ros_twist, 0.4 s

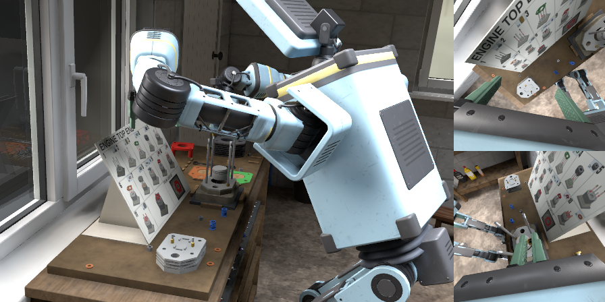R 512 -36 248, -24 67 -71, 94 33 0, 11. L 439 328 341, -1 0 -100, -51 -86 1, 110. Base. Camera -434 1259 665, 54 -79 -29, -81 -58 7

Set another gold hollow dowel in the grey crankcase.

right_twist: {linear: {x: 0.001, y: 0.000, z: -0.149}, angular: {x: 0.00, y: 0.00, z: 0.00}}
right_gripper: {position: 0.000}
left_twist: {linear: {x: 0.000, y: 0.000, z: 0.000}, angular: {x: 0.00, y: 0.00, z: 0.00}}
left_gripper: {position: 0.110}
cmd_vel: {linear: {x: 0.000, y: 0.000}, angular: {z: 0.000}}
